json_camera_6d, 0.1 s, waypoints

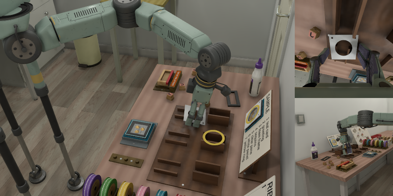R 156 49 1022, -12 67 73, -16 71 -68, 83. Base. Camera 1391, -7 -79 -61
{"arm": {"position": [0.156, 0.049, 1.022], "rotation": [0.979, 0.204, -0.023, -0.164, 0.711, -0.684], "gripper": 0.083}, "base": [0.000, 0.000, 0.000]}

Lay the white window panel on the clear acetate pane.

{"arm": {"position": [0.157, 0.048, 1.022], "rotation": [0.980, 0.198, -0.018, -0.156, 0.710, -0.686], "gripper": 0.073}, "base": [0.000, 0.000, 0.000]}
